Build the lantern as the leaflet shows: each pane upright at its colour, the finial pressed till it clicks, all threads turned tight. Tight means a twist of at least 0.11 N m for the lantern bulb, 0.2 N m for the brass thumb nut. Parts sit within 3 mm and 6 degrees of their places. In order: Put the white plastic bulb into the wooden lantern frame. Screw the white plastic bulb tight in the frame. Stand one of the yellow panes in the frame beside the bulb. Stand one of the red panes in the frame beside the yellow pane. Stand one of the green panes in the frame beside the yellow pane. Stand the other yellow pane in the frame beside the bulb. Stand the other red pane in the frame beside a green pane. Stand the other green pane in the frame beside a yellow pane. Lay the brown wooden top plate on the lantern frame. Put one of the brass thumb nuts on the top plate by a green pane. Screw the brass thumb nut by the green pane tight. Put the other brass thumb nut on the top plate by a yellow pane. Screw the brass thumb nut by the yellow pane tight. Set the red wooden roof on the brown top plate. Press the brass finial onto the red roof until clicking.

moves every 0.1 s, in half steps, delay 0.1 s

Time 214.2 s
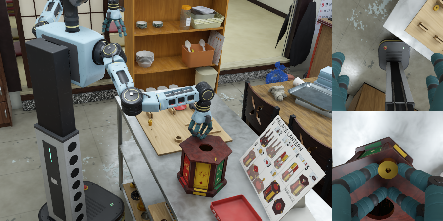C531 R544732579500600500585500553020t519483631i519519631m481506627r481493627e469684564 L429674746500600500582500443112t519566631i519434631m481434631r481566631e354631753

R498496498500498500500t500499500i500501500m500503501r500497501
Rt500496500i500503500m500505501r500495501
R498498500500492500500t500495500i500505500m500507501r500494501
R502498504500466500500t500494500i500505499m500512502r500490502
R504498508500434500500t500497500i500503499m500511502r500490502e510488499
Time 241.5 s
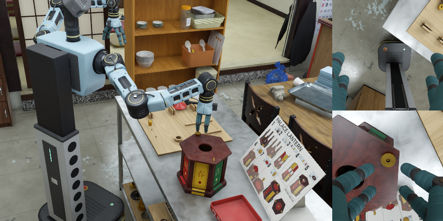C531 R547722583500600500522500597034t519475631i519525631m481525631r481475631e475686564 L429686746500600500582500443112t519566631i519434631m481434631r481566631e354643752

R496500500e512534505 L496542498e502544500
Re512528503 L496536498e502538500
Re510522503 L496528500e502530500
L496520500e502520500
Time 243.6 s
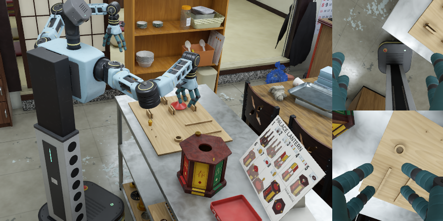C531 R530716630500600499422501562037t519473631i519526631m481527631r481473631e487677570 L429695746500600500582500443112t519566631i519434631m481434631r481566631e354652753

R444498645502398502500
R444498645502400500500
R444500643502400500500
R444500645502400500500
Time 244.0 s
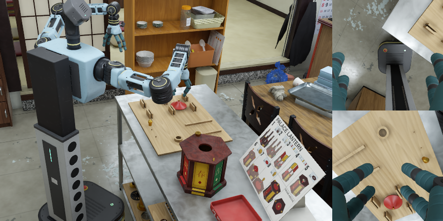C531 R522716654500600499400500509037t519473631i519526631m481527631r481473631e500678583 L429695746500600500582500443112t519566631i519434631m481434631r481566631e354652753

R444498645502400500500
R444498645502400500500e548510640 Le502500498
R444498645502398500500e534504642
R444502645502398500500
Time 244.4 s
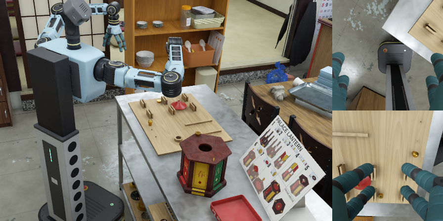C531 R513717678500600499412499453037t519473631i519526631m481527631r481473631e510681605 L429696746500600500582500443112t519566631i519434631m481434631r481566631e354652753

R444508643502400500500
R444522641504402500500
R445538639504404500500
R449556631504408500500
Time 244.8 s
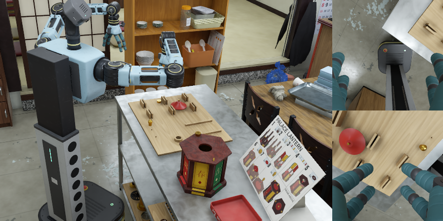C531 R505718702500600499451499413037t519473631i519526631m481527631r481473631e513682629 L429695747500600500582500443112t519566631i519434631m481434631r481566631e354652752

R454574619502416498500
R461590600504428498500
R467600584504442498500
R476610565504454498500
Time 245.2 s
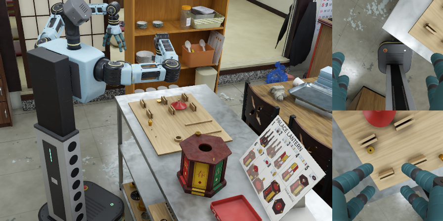C531 R497729722499600499499499400037t519473631i519526631m481527631r481473631e508686648 L429696747500600500582500443112t519566631i519434631m481434631r481566631e353652752

R481618549504464498500
R486622535504474498500
R491622523502482498500
R495608512
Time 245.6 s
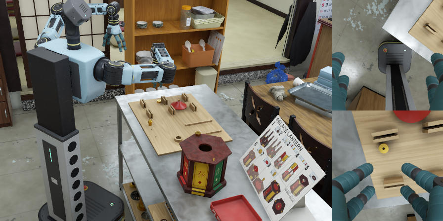C531 R494748732500600499522499402037t519473631i519526631m481527631r481473631e504693656 L429695747500600500582500443112t519566631i519434631m481434631r481566631e353652752

R498586504
R500554500
hold
hold
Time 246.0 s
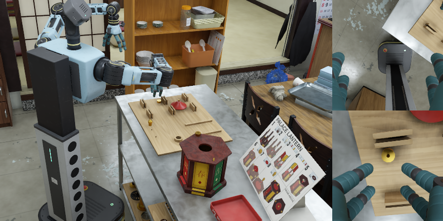C531 R493764733500600499526499403037t519473631i519526631m481527631r481473631e501699658 L429696747500600500582500443112t519566631i519434631m481434631r481566631e353652752

R498500500502500500500
hold
hold
R500500496500490500500
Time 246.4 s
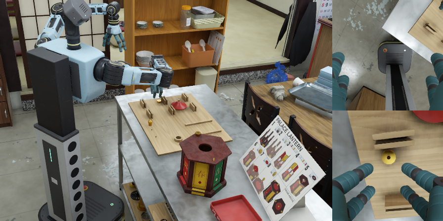C531 R493765734500600500526500403037t519473631i519526631m481527631r481473631e501699658 L429695747500600500582500443112t519566631i519434631m481434631r481566631e353652752

R502504494500478500500
R502514492500470500500
R502524492502470500500
R500536494502480500500
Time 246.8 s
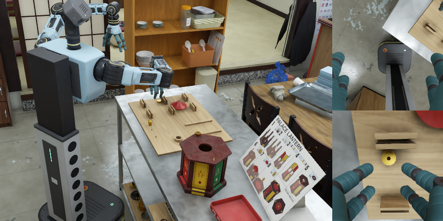C531 R493766733500600500537500407037t519473631i519526631m481527631r481473631e501700658 L429696747500600500582500443112t519566631i519434631m481434631r481566631e353652752

R500546494
R498548496500496500500
R500544498
R498530498
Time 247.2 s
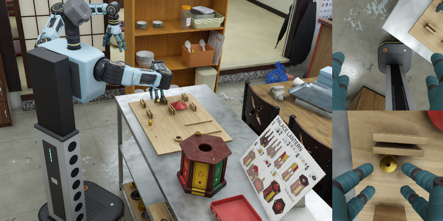C531 R493774732500600500543500410037t519473631i519526631m481527631r481473631e500702657 L429695747500600500582500443112t519566631i519434631m481434631r481566631e353652752

R498516498
hold
Rt500506500i500494500m500494500r500506500
Rt500502499i500497499m500497499r500503499
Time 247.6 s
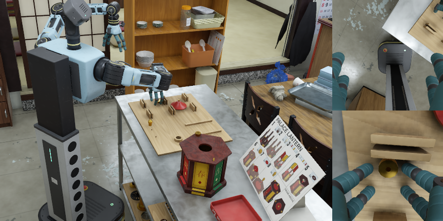C531 R493777732500600500543500410037t519473631i519526631m481527631r481473631e499704658 L429696747500600500582500443112t519566631i519434631m481434631r481566631e353652752

Rt500506499i500490498m500490498r500510498
Rt500505500i500495500m500495500r500505500
Rt500504501
Rt500504501i500497501m500497501r500503501
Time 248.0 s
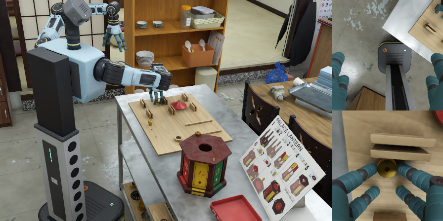C531 R493777732500600500543500410024t519480631i519519631m481519630r481481630e499704658 L429696747500600500582500443112t519566631i519434631m481434631r481566631e353652752

Rt500502499i500496499m500497499r500503499
Rt500506497i500488496m500490496r500510496
Rt500511495i500481492m500484493r500516493
Ri500481492m500485494r500515494
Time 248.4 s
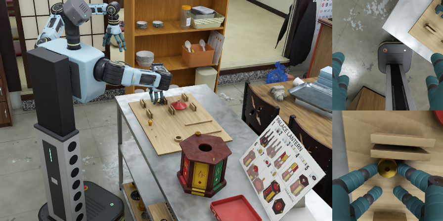C531 R493777732500600500543500410021t519481630i519518631m481514629r481486629e499704658 L429696747500600500582500443112t519566631i519434631m481434631r481566631e353652752

Rt500513496i500481492m500489496r500511496
Ri500481492
hold
Rt500512496
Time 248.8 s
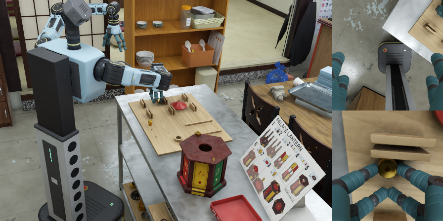C531 R493777732500600500543500410020t519482630i519518631m481506627r481494627e499704658 L429696747500600500582500443112t519566631i519434631m481434631r481566631e353652752

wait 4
R500498498
hold
hold
R500476498
R500450498
R500412498
R500382496
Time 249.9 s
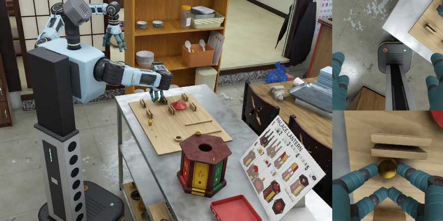C531 R494774732500600501543501410020t519482630i519518631m481506627r481494627e500703657 L429696747500600500582500443112t519566631i519434631m481434631r481566631e353652752

R501360490
R501350480498498500500
R504348468
R509350453498496500500
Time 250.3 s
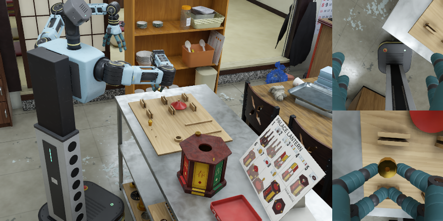C531 R494753731500600501543501410020t519482630i519518631m481506627r481494627e504694655 L429696747500600500582500443112t519566631i519434631m481434631r481566631e353652752

R515358435498494500500
R518368419498492500500
R523384401498492500500
R528402384498490500500
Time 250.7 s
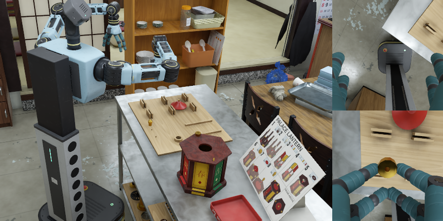C531 R496729722500600501546501411020t519482630i519518631m481506627r481494627e509685647 L429696747500600500582500443112t519566631i519434631m481434631r481566631e353652752

R531422370498490500500
R532438360498488502500
R534456354498488502500
R534470350498488500500
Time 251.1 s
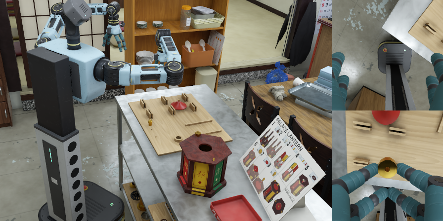C531 R501715702500600501551501414020t519482630i519518631m481506627r481494627e513681629 L429696747500600500582500443112t519566631i519434631m481434631r481566631e353652752

R536484348496488500500
R536492348496488500500
R534496348496488500500
R534498346498488500500
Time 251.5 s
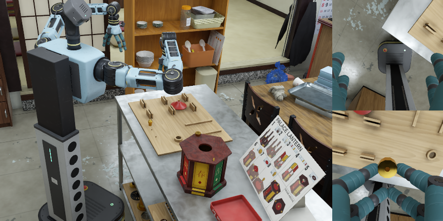C531 R507711678500600501557501418020t519482630i519518631m481506627r481494627e510680604 L429695746500600500582500443112t519566631i519434631m481434631r481566631e353652752

R534498346498486500500
R534498346498486500500e413500377
R534498346498486500500e406506393
R534500348498488500500e397492403
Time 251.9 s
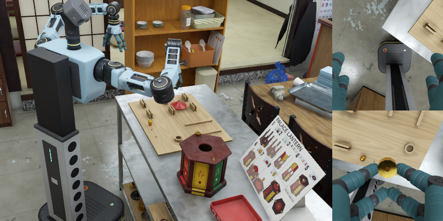C531 R514711652500600501563501422020t519482630i519518631m481506627r481494627e498678580 L429695746500600500582500443112t519566631i519434631m481434631r481566631e354652752

R534500348498488500500e387466414
R534498346498488500500e384450428
R534496346498486498500e395462446
R534494346498486498500e410484459
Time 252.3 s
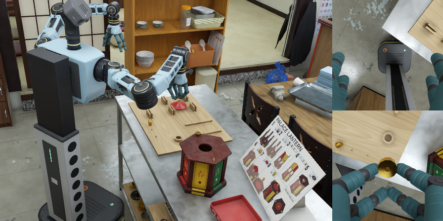C531 R520712627499600501568501427020t519482630i519518631m481506627r481494627e479675565 L429696746500600500582500443112t519566631i519434631m481434631r481566631e354652752

R534496346498488498500
R536498346498488500500
R536500346498488500500
R534500348498488498500
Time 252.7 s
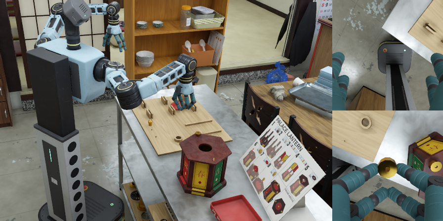C531 R526711602499600501573501432020t519482630i519518631m481506627r481494627e465673559 L429695746500600500582500443112t519566631i519434631m481434631r481566631e354652752

R534498346498488498500
R534498346498488498500e488504497
R534498346496488498500
R534500346496486498500
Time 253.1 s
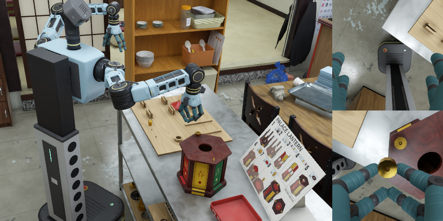C531 R532711577500600501578501437020t519482630i519518631m481506627r481494627e460673557 L429695746500600500582500443112t519566631i519434631m481434631r481566631e354652752

R534500346496486500500
R534498348498488500500
R534498350498488498500
R530500358498488498500
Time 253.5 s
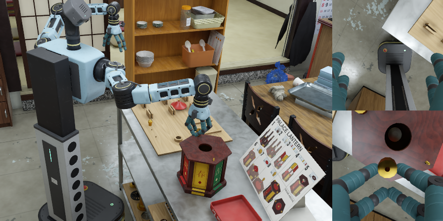C531 R538711552499600501582501443020t519482630i519518631m481506627r481494627e464672559 L429695746500600500582500443112t519566631i519434631m481434631r481566631e354652752

R522512387496490498500
R514522421
R508518458
R501510480
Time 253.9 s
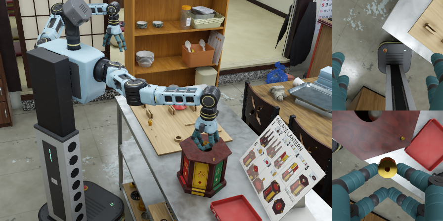C531 R543713532500600501585501448020t519482630i519518631m481506627r481494627e475671563 L429695746500600500582500443112t519566631i519434631m481434631r481566631e353652752

hold
hold
hold
hold
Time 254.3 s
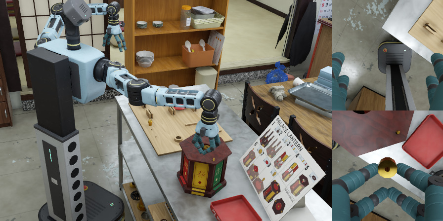C531 R544714529500600500586500448020t519482630i519518631m481506627r481494627e476671563 L429695746500600500582500443112t519566631i519434631m481434631r481566631e353652752

hold
hold
hold
R496498502
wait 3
B499499501
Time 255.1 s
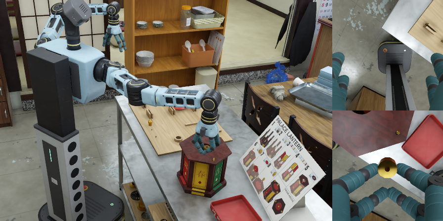C531 R544714530500600500586500448020t519482630i519518631m481506627r481494627e476672563 L429695746500600500582500443112t519566631i519434631m481434631r481566631e354652752

B494496510
B487490525
B482485535
B484486531
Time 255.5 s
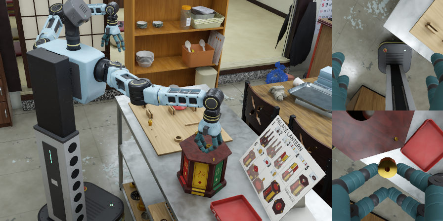C531 R548714533500600500587500451020t519482630i519518631m481506627r481494627e479672563 L426696745500600500584500446112t519566631i519434631m481434631r481566631e350652748

Ri500480491 B491493516
hold
R496492512
hold
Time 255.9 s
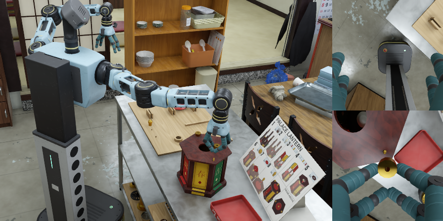C531 R555715534500600500590500457020t519482630i519518630m481506627r481494627e484671563 L420695739500600501587501451112t519566631i519434631m481434631r481566631e344652740

hold
hold
hold
hold
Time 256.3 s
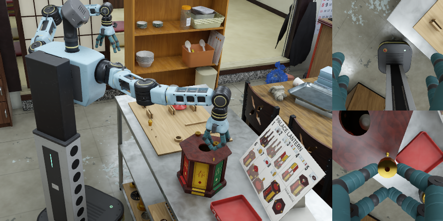C531 R554714536500600500590500456020t519482630i519518630m481506627r481494627e484672563 L420696741500600500587500451112t519566631i519434631m481434631r481566631e344652740

hold
hold
hold
hold
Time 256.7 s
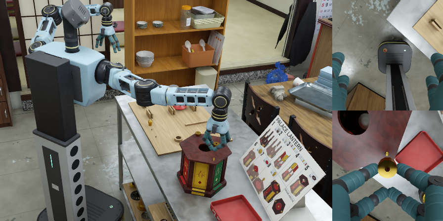C531 R554714536500600500590500456020t519482630i519518630m481506627r481494627e484672563 L420696741500600500587500451112t519566631i519434631m481434631r481566631e344652740

hold
R496514498
R494532498
R494550498
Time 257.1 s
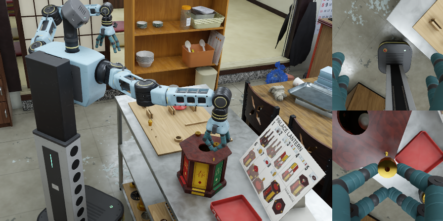C531 R554715535500600500590500456020t519482630i519518630m481506627r481494627e484672563 L420695741500600500587500451112t519566631i519434631m481434631r481566631e344652740

R494562498
R496556498
R496546498
R496532500
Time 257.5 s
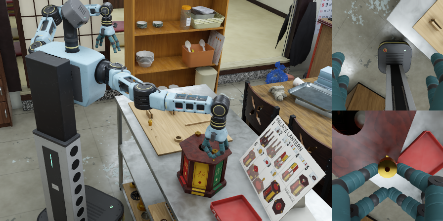C531 R554725535500600500590500456020t519482630i519518630m481506627r481494627e482675562 L420695741500600500587500451112t519566631i519434631m481434631r481566631e344652740

R496524500
R496518500
R498516500
R498512500
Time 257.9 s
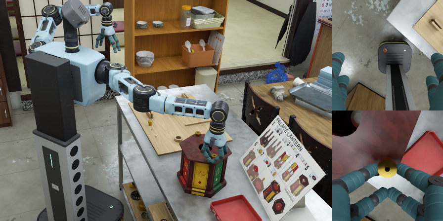C531 R554730535500600500590500456020t519482630i519518630m481506627r481494627e482677561 L420696741500600500587500451112t519566631i519434631m481434631r481566631e344652740

hold
hold
hold
R492500502500532500500
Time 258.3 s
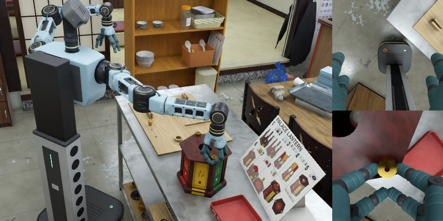C531 R554731535500600500590500456019t519482630i519517630m481506627r481494627e482678561 L420696741500600500587500451112t519566631i519434631m481434631r481566631e344652740

R488500506500566500500
R486500509500604498500e482504487
R485500515500628498500e478506487
R487500520502644498500e478502489
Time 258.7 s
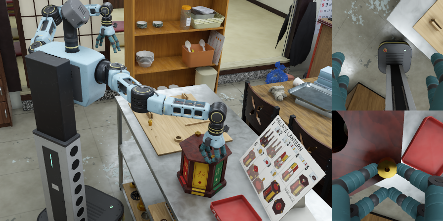C531 R552731536500600500566500425019t519482630i519517630m481506627r481494627e480678560 L420696741500600500587500451112t519566631i519434631m481434631r481566631e344652740

R491500522502650500500e484498493
R497500524502652500500e496500496
R503500522500652500500
R509500520500652500500
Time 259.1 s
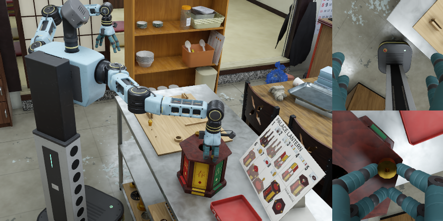C531 R551731540500600500487500401019t518482630i519517630m481506627r481494627e477678559 L420695741500600500587500451112t519566631i519434631m481434631r481566631e345652740

R513500519500652500500e512498506
R517500515500652500500e518498511
R522500511500652500500e524504513
R524500505500650500500
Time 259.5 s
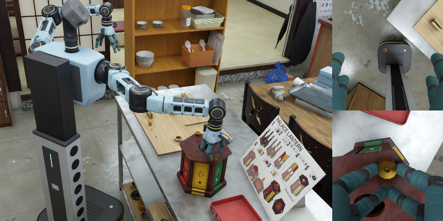C531 R553731544500600500416500446019t518482630i519517630m481506627r481494627e478677559 L420696741500600500587500451112t519566631i519434631m481434631r481566631e345652740

R524500499500652498500
R524500495500652498500
R520500489500652500500
R519500483500650500500e533506521
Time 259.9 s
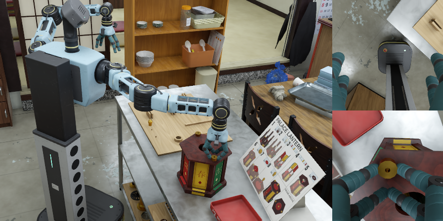C531 R558731544500600500404500530020t518482630i519518630m481506627r481494627e483677562 L420696741500600500587500451112t519566631i519434631m481434631r481566631e345652740

R515500479500650500500
R511500476500652500500
R505500472500652500500
R501500472500652500500
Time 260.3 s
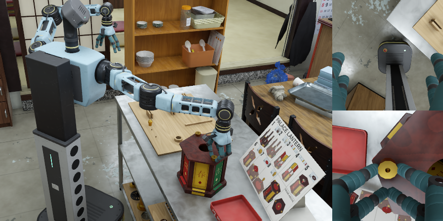C531 R560731541499600500461499592019t518482630i519518630m481506627r481494627e488677565 L420696741500600500587500451112t519566631i519434631m481434631r481566631e344652740

R495500472498652500500
R489500474498652500500
R483500475498652500500e496506494
R479500477500652498500e487506485
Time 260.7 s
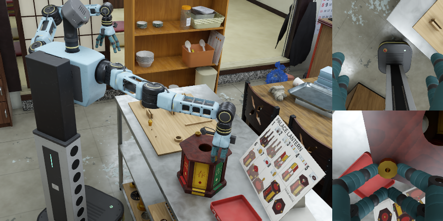C531 R560731537499600500546500589019t518483630i519518630m481506627r481494627e490677567 L420696741500600500587500451112t519566631i519434631m481434631r481566631e344652740

R477500483500648498500
R476500487500634500500
R478500493500614500500
R484500495500576500500
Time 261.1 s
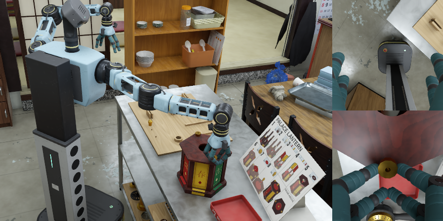C531 R557731535500600500596500527019t519483630i519518630m481506627r481494627e487677565 L420696741500600500587500451112t519566631i519434631m481434631r481566631e344652740

hold
hold
hold
hold
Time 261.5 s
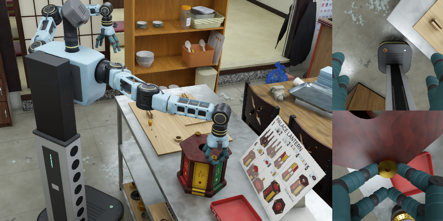C531 R556731535500600500600500503019t519482630i519518630m481506627r481494627e485676563 L420696741500600500587500451112t519566631i519434631m481434631r481566631e344652740

hold
Rt500505499i500489497m500497499r500503499
Rt499500500i500499500m500501500r500501500
Rt500498500i500502500m500502500r500498500
R498500500500494500500t500496500i500504500m500504500r500496500
R502500500500468500500t500496500r500496500
R508500502500436500500m500503500
R512498504500400500500t500499500m500508502r500492502
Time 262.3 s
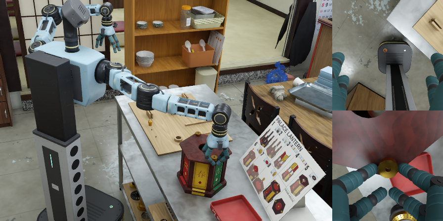C531 R556732534500600500600500508027t518479631i519522631m481510627r481491627e485676564 L420695741500600500587500451112t519566631i519434631m481434631r481566631e344652740

R516498509500376500500m500510503r500490503
R516498513500360500500m500510503r500490503e521506519
R513498517500354500500t500499500m500507502r500492502e518508513
R509498520500352500500m500505501e508510506
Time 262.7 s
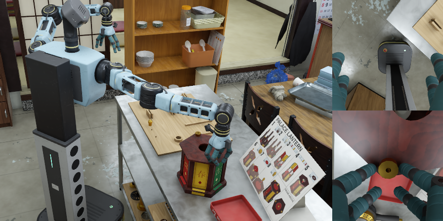C531 R559732536500600500575500566029t518477631i519523631m481518630r481482630e489677566 L420696741500600500587500451112t519566631i519434631m481434631r481566631e344652740

R505498522500352498500m500503501r500497501
R499500522500352498500
R495498522500352498500i500501500
R491498522500354500500
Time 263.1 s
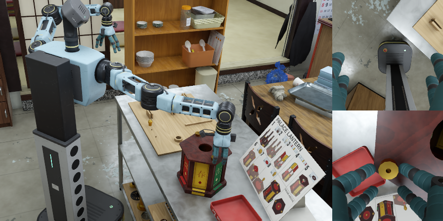C531 R561732539500600500499500600030t518476631i519523631m481523631r481477631e489678566 L420696741500600500587500451112t519566631i519434631m481434631r481566631e344652740

R487498522500354500500
R481498517500354500500e477504483
R477498513500352500500e473502483
R476498509500352500500e471506483
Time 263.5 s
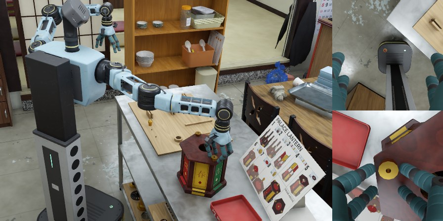C531 R559732543499600500425500566031t518476631i519523631m481523631r481477631e486677564 L420695741500600500587500451112t519566631i519434631m481434631r481566631e344652740

R474498505500352500500e475506483
R474498501500352500500
R474498495500352500500
R474498489500352500500
